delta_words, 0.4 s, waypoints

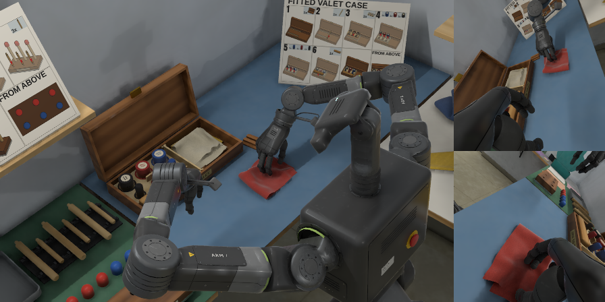R 75 1479 1472, -1 100 0, -68 -1 -73, 42, tips 15 18 124, 24 76 125, 6 75 125, -10 40 66, -21 39 59. L -150 1313 1185, 0 100 0, -19 0 -98, 43, tips 15 -18 124, 24 -76 125, 6 -76 125, -10 -40 66, -21 -40 59. Base. Camera 1496, -3 69 72, 100 5 0

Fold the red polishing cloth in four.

R right 1 down 3 away 1 tipaway 0 close 11t500506500i500495500m500494501r500500500l499500500 L right 0 open 1t500500499i499500499m500500500r500500500l500500500 B500500500
